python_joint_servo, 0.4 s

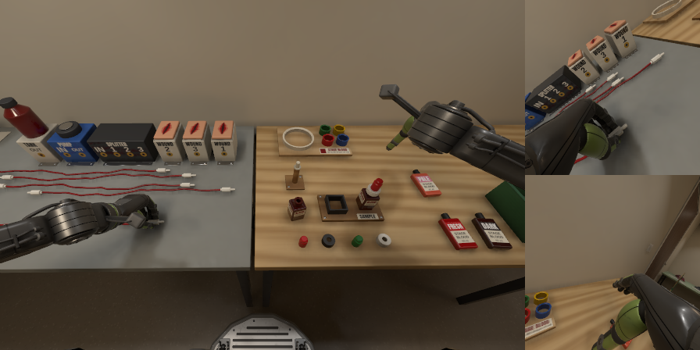R joints 71 65 -70 119 24 -92 104, 539 -366 224, 46 -9 -88, 56 -74 36, 96, tips 15 -12 123, 21 106 124, 4 106 125, -13 107 122, -28 104 102. L joints 50 82 -81 125 33 -42 66, 392 313 20, 0 -8 -100, -100 4 0, 9, tips 15 -37 124, 19 -61 125, 4 -60 125, -12 -56 122, -27 -58 109. Torso joints 460. Base. Head 0 50. Camera 100 0 574, 64 0 -77, 0 -100 0
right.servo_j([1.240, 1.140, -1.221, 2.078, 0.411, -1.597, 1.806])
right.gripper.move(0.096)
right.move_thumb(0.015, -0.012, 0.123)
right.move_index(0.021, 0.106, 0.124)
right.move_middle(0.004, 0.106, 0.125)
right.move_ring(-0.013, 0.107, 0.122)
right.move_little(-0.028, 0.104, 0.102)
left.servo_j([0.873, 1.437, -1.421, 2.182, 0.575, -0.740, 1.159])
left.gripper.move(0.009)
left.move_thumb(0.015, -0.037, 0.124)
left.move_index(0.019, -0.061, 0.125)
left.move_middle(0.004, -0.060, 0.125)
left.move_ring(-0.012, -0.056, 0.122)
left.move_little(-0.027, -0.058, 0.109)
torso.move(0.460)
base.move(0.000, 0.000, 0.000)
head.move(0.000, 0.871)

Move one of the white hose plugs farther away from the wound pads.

right.servo_j([1.240, 1.142, -1.221, 2.080, 0.411, -1.598, 1.807])
left.servo_j([0.857, 1.583, -1.428, 2.292, 0.644, -0.628, 1.018])
left.gripper.move(0.000)
left.move_thumb(0.019, -0.069, 0.108)
left.move_index(0.020, -0.041, 0.117)
left.move_middle(0.005, -0.050, 0.121)
left.move_little(-0.027, -0.057, 0.109)
